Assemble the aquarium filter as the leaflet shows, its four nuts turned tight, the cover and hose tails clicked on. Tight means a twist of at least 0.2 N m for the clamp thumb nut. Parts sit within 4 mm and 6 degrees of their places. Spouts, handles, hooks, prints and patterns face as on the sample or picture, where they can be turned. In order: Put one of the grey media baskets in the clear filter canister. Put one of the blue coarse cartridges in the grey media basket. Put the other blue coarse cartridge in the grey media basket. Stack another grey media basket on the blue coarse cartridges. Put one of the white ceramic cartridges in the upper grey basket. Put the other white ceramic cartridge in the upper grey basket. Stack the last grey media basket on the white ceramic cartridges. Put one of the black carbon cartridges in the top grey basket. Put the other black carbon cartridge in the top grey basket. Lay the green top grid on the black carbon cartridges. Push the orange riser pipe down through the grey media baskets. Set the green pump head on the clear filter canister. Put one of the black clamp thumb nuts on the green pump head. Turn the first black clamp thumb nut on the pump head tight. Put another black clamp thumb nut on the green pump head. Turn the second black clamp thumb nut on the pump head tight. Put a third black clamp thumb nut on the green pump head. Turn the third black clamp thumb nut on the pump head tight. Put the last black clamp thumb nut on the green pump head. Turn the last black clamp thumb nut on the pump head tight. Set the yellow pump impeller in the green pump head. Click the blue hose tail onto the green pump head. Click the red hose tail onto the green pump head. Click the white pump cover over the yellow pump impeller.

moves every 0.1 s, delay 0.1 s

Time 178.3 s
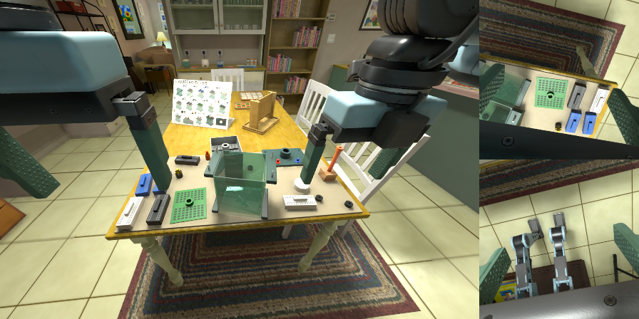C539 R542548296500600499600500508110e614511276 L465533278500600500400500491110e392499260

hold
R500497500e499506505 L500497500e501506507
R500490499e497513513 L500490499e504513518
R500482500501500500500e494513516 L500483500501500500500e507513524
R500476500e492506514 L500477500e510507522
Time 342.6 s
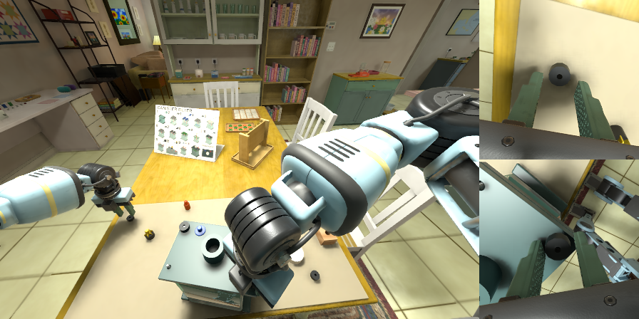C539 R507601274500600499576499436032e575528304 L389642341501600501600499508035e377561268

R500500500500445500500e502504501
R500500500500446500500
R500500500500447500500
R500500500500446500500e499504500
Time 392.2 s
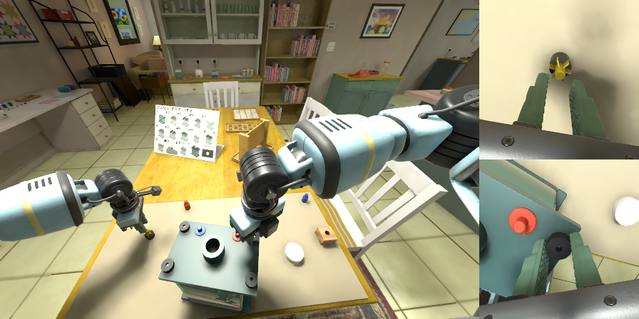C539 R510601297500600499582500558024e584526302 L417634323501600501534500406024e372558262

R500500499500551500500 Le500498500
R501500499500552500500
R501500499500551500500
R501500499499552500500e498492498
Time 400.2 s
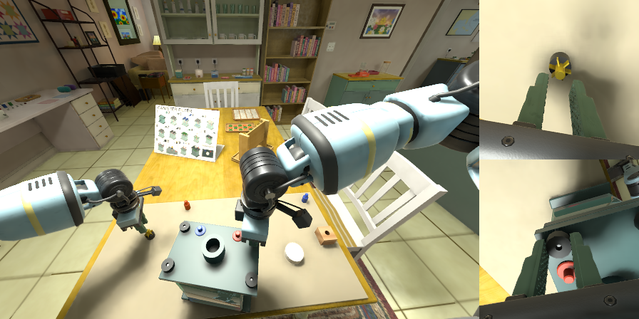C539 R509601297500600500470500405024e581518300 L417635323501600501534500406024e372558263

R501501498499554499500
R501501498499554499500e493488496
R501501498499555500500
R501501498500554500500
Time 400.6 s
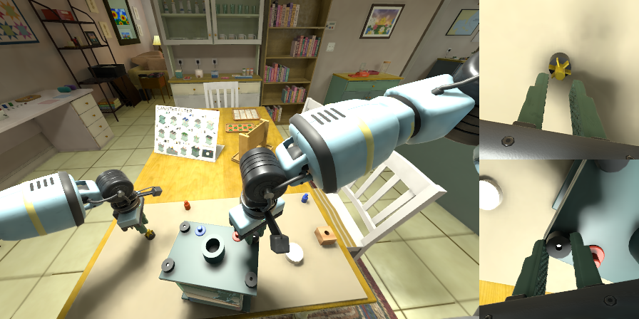C539 R509601297500600499410500456024e579513298 L417635323501600501534500406024e372558263

R501501497500554500500
R500501497499554500500e492487495
R500501497499553500500
R500501497499551500500
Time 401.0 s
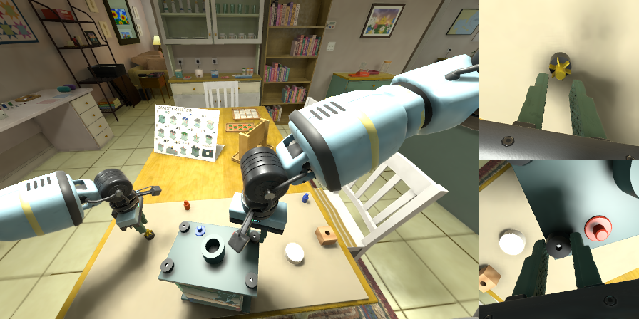C539 R510601297500600500407500536024e577507296 L417634323501600501534500406024e372558262

R500501497499546500500
R500501497499536500500
R499501498499525500500
R499501498499513500500
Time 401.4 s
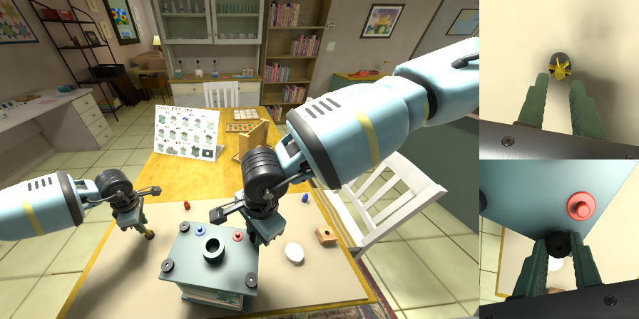C539 R510601297500600500449500586024e574503294 L417635323501600501534500406024e372558262

hold
hold
R499501498499491500510
R499501498499480500508
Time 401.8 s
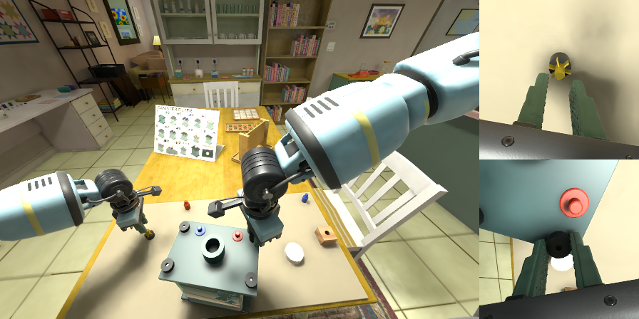C539 R510601297500600500460500592024e573502294 L417634323501600501534500406024e372558263

R499501498500467500500e504507504
R500500500500458500500
R500499500500451500500
R500500500500448500500
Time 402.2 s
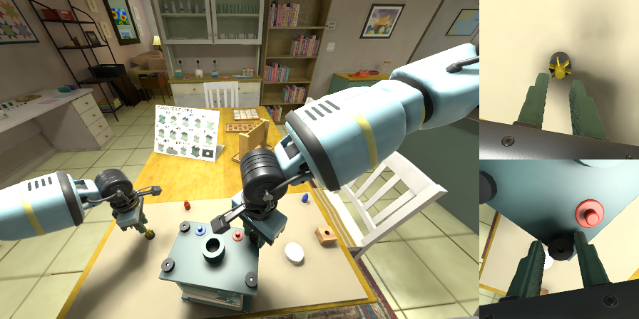C539 R510602297501600499424501565032e575506295 L417634323501600501534500406024e372558263

R500500500500447500500e507512505
R500500500500445500500
R500500500500446500500e506511504
R500500500500446500500
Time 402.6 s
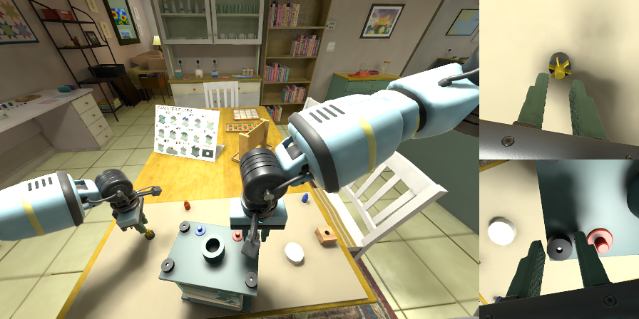C539 R510602296501600499400500490032e578511298 L417635323501600501534500406024e372558263

R501500500500445500500e506509503
R500499501500445500500
R500500500500446500500
R500501500500446500500e503510503
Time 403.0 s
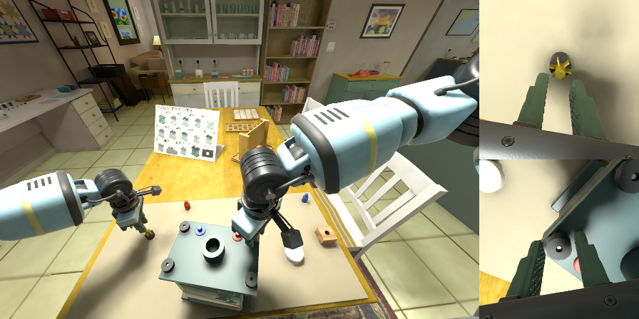C539 R510601297500600500439500420032e581516299 L417634323501600501534501406024e372558263

R500500500500446500500
R500500500500445500500e503507502
R500500500500446500500
R500500500500446500500
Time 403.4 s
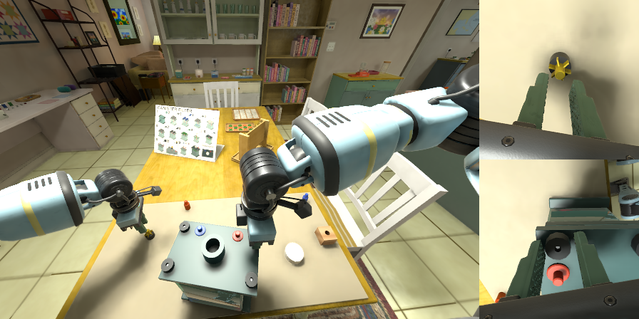C539 R510601296500600500517499401032e582519300 L417634323501600501534500406024e372558262

R500500500500446500500e502505501
R500500500500445500500
R500500500500445500500
R500501500500446499500
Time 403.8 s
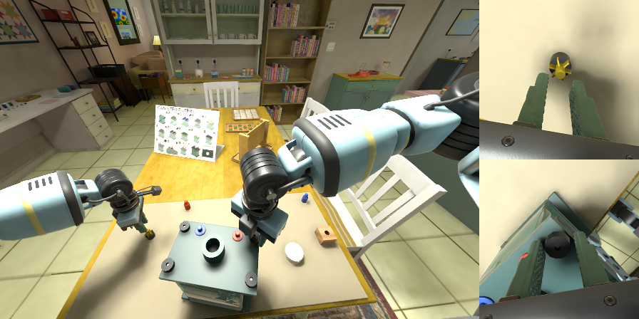C539 R510602297500600500577500436032e583523301 L417634323501600501534500406024e372557263

R500500501500449500500e501504501
R500500500500454500500
R500500500500464500500
R500499500500476500495
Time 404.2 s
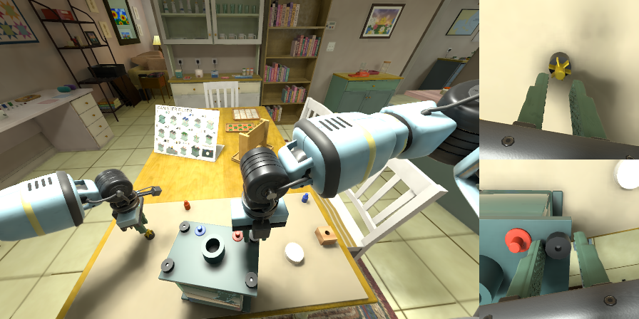C539 R510601296500600499599500517032e584525302 L417635323501600500534500406024e372558262

R500500500500496500500
R500500500500514500500
R500500500500530500495
R500500500500541500500e499494499
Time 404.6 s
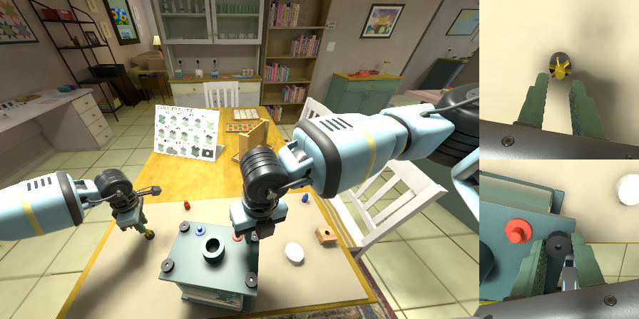C539 R510601296500600499596500527027e584526302 L417634323501600501534500406024e372558262

R500500500500548500495
R501500500500553500500e498492498
R501500500500554500495
R501500500499554500500e498492498
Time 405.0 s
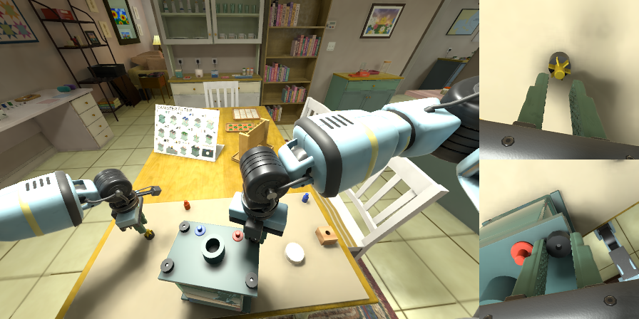C539 R510601296500600500592500460025e584523301 L417634323501600501534500406024e372557262

R501500500499554500500
R501500500500554499500
R502500499500553499500e496490497
R502500499500553499500
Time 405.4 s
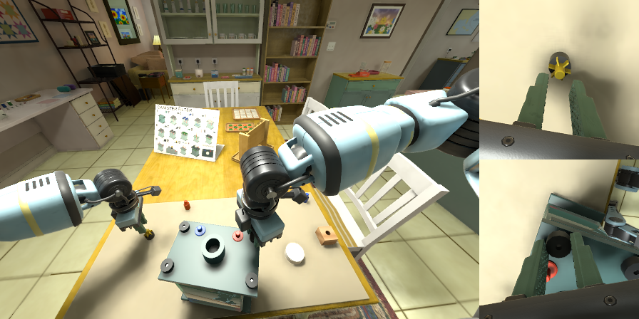C539 R509600296500600499534499406025e583520300 L417634322501600501534500406024e372557262

R502500499500554499500e497489497
R502500499500554500500
R502500498499553500500e496489496
R501500498499553500500
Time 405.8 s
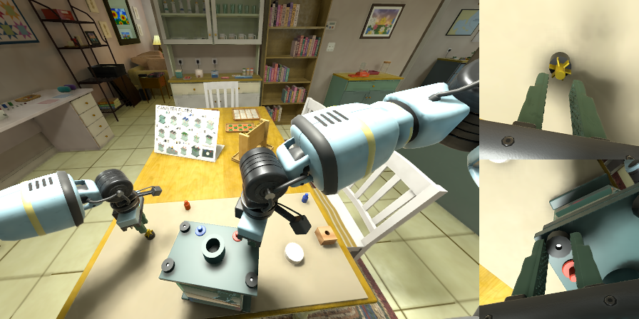C539 R509602297500600500455500411025e581517300 L417635323501600501534500406024e372558263

R501500498499551499500
R500500498500546499500
R500500500500536500504
R500500500500525500500
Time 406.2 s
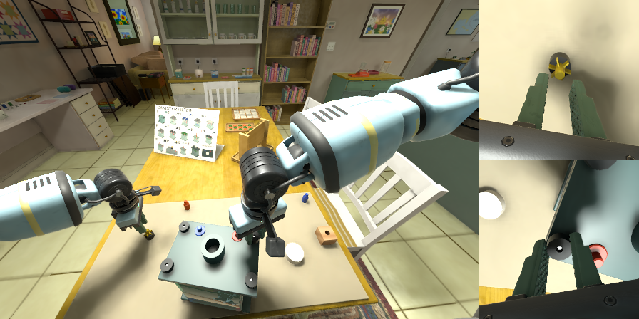C539 R510601296501600499406500465024e579512298 L417634323501600501534500406024e372557262

R500500500500515500500
hold
hold
hold
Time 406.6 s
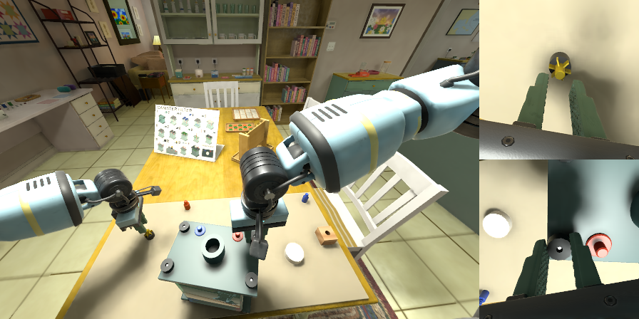C539 R510601296500600499401500487023e579511298 L417634323501600501534500406024e372557262

hold
R500500500500506500500
R500500500500511500500
R500500500500518500500e497494498
R500500500500522500500
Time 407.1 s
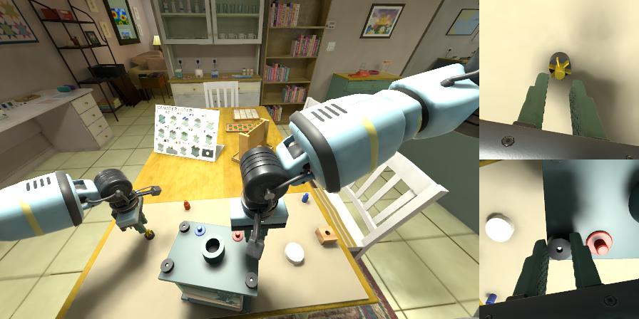C539 R510601296500600499400500497024e579511298 L417634323501600501534500406024e372558262

R500500501500520500500
R500501500500514500504
R501501500500508500500
hold
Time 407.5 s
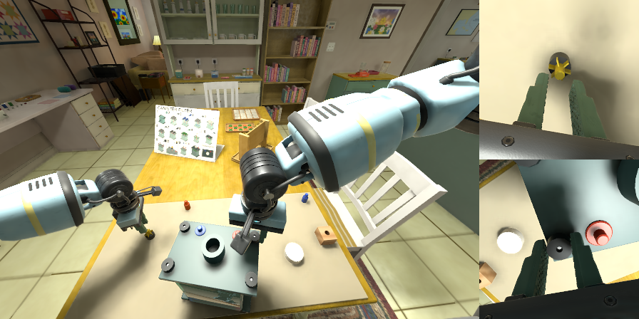C539 R510602297500600499402500520025e577510297 L417635323501600501534500406024e372558263

hold
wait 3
R501500500500501500510 L501508500
L501516500500499499500
L501517500
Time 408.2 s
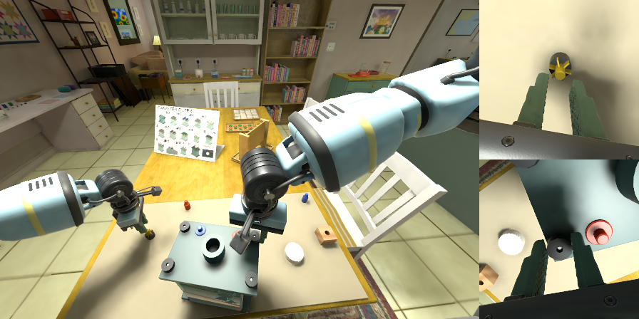C539 R510602297500600499403500522026e578510297 L417635323501600501534500406024e372558263

R499500500 L500513500500500500500
L500508500
hold
L500500500
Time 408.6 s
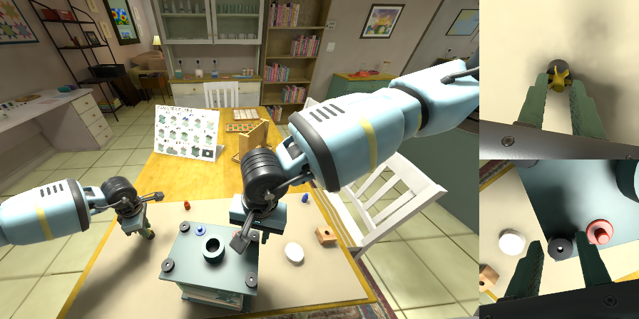C539 R510602297500600499403500523035e578510297 L418642323501600500534500406024e373561263

L500500500500500500476
hold
hold
hold
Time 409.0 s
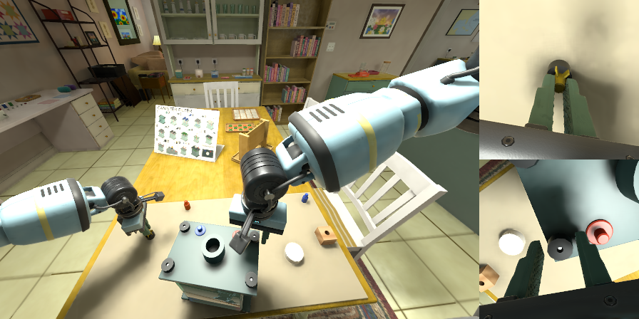C539 R510602297500600499403500523035e578510297 L418642323501600500534500406011e373561263

hold
hold
R500490500 L500490500
R503482503 L501479500
R517485517 L502466499500501500500
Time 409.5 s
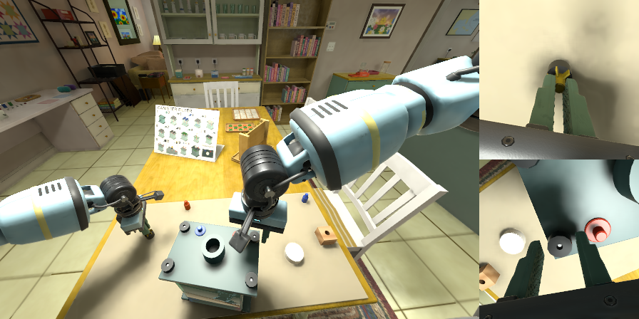C539 R510599297500600499403500523035e578509296 L418639323501600500534500406010e373560263

R532495532500499500500 L505456497500504500500
R542505541e536512494 L512446496500510500500
R545512546500499500503e534515494 L519442492499515500500e499474502
R546515547e529519496 L526443487499519500500
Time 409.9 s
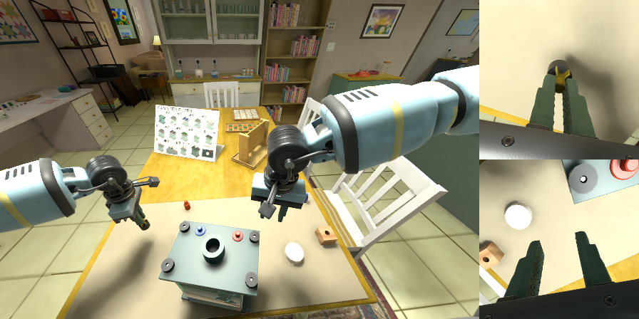C539 R524598311500600499403500522035e591510294 L421618321501600501524500403010e371553262

R546517546500499499500e525520497 L532446485499522500500
R545520546500498499500 L539450482499523500500
R544522546501498500500e520529500 L544455479500523500500
R544524545e516531501 L547461477500522500500
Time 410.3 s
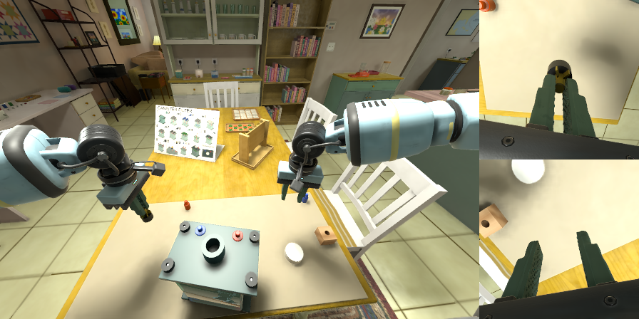C539 R544606331500600499402501520038e602520293 L436596314501600500492500400010e373543265

R544526544501499500500 L550465476499522500500
R542527544 L553468476500522500500
R541534542500499499500 L554476474499523500500
R536535540 L556480474500521500500
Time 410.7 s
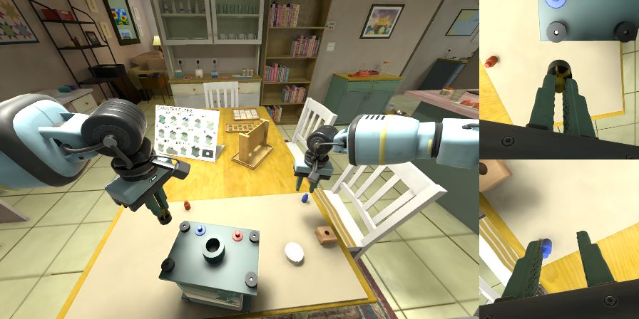C539 R563618350500600499402501519038e607532294 L457581303500600500459500409010e383535274

R531538535501499500500 L556485473500519500500e542483525
R520535522 L550494476500514499500
R509528511 L541502480500509499500
R501516505 L526511487
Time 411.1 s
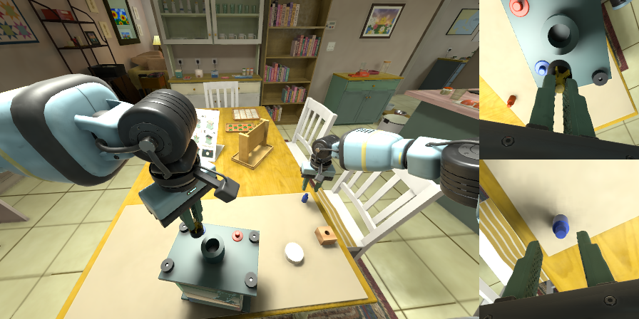C539 R575633362501600499402501517038e602545297 L480576291499600500437500422010e400529285

L513515493500501499500
L505511498
hold
hold
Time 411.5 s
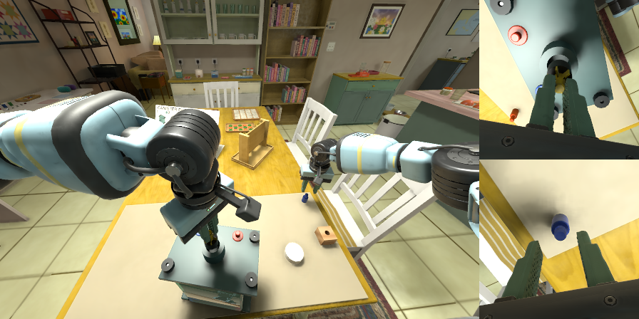C539 R575636363501600499402501517038e601548298 L486581289500600500436500423010e408531288

hold
L500505500
L501509500
L501510500
L500509500
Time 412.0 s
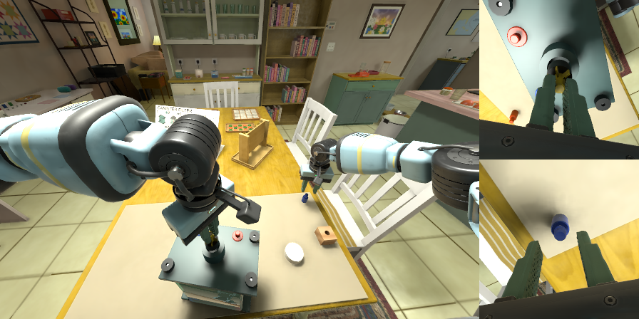C539 R575636363501600499402501517038e601548298 L486583289500600500436500423010e408532289

hold
L500502500
hold
hold
L501509500
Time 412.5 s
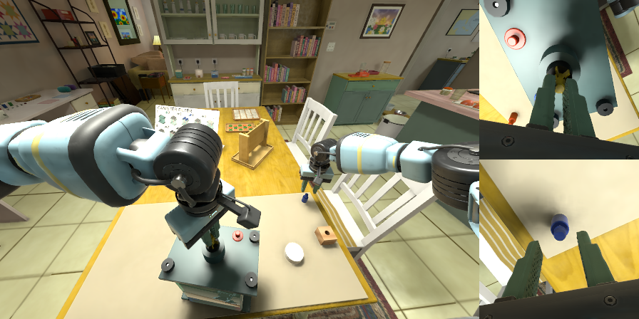C539 R575636363501600499402501517038e601548298 L486586289500600500436500423010e408533289

L501518500499501500500
L500517500
L500511500
L500506500
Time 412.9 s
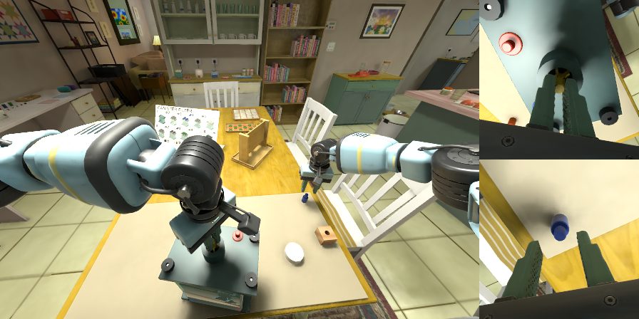C539 R575636362501600499402501517038e601548298 L486591289500600499435499424010e408537290

hold
hold
hold
R500509501 L500501500500500500512
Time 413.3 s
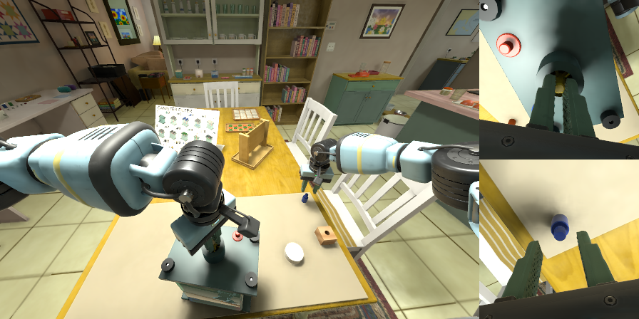C539 R575636363501600499402501517038e601548298 L486593289500600499435500424010e408537290

R500518501
R499521501
R500517501
R500516500
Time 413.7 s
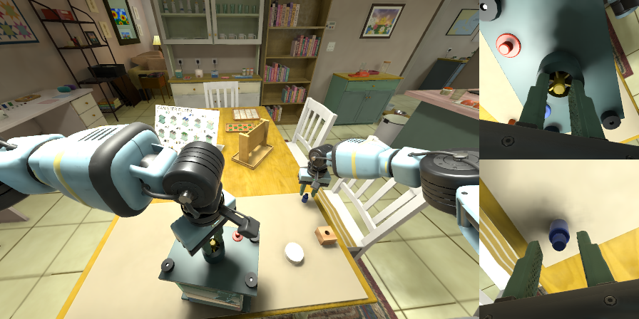C539 R575643363501600499402501517038e599551299 L486593289500600499435499424022e408538290

R500517500
R500517500
R500515500
R500509501
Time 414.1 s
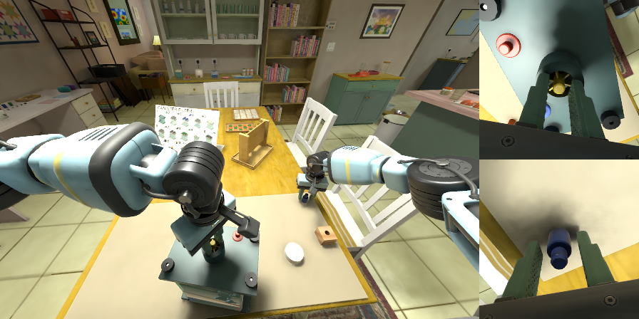C539 R575650363501600499401501517038e597556300 L486593289500600499435500424022e408538290

R500503500
hold
R501499500500500500462
R500500500
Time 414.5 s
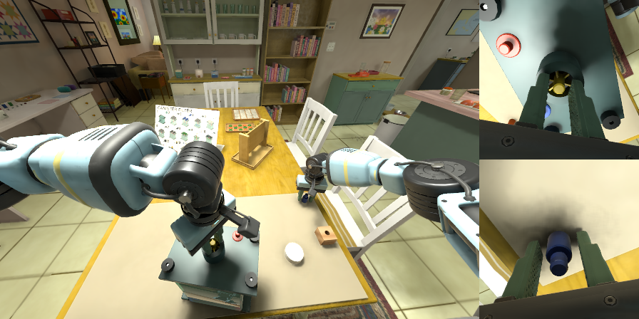C539 R575652363501600500402501517038e596558300 L486593289500600499435500424022e408538290

hold
hold
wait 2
R500490500 L500491500
R498478499 L497484503500499500500e498487497
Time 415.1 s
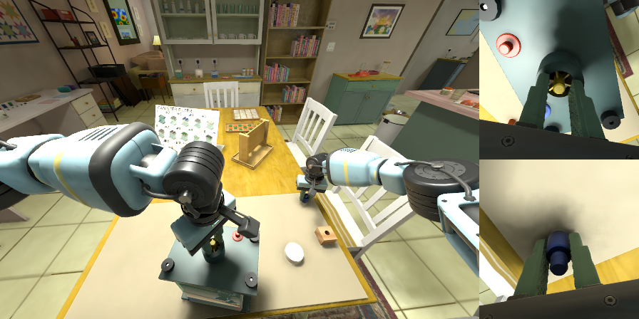C539 R575651363501600499402501517022e596558300 L486593289500600499435500424022e408538290

R491465494500498500500 L485486515500496500500
R481458487500496500500e511466497 L471495527500492500500
R466455480500492500500 L460505537500485500500
R456457474499487500500 L455512542500477500515
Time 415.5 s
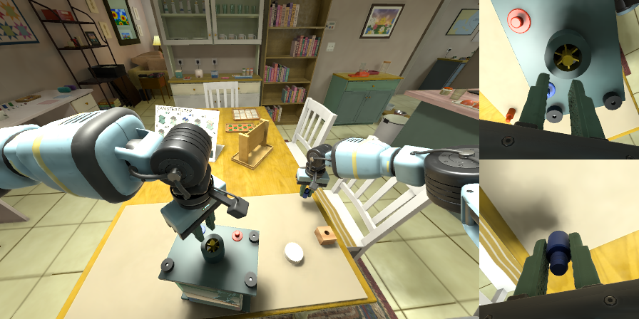C539 R571638360501600500401501514022e600548299 L480588295501600499440500420022e402535287

R451462470499483500500 L455516543500473500500
R449466468499482500500 L456519542500472501500
R446468467500481500500 L456522542501472501500
R445470467500480500500e481477504 L457525541501472500500e487510491
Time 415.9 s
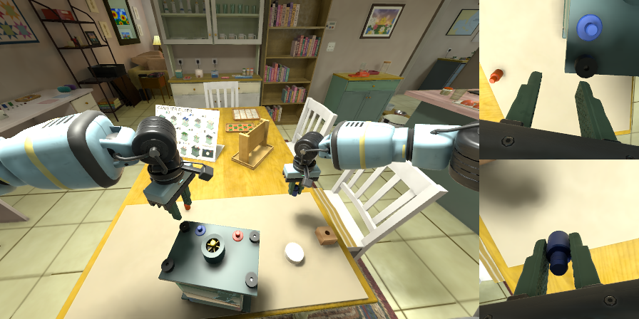C539 R551621348501600500400501492022e600535298 L461594314501600499474499403037e390540281

R445472467499480500500e477479505 L458528540501472500500
R444473466499480500500e472481506 L459531539501472500500
R445477466499481500500e469484506 L464535535501477500500
R444477466500481501500 L469537530501482501500
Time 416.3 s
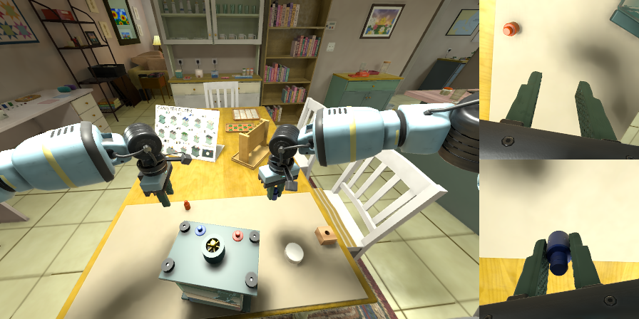C539 R526608333501600500407501462022e590526300 L443606331501600500516500401037e386545278

R444478465500481501500 L481534520501489501500
R444479465499481500500 L492527509
R444481465499482500500 L498514503501499500500
R443483465500484500500e451490500 L500505501
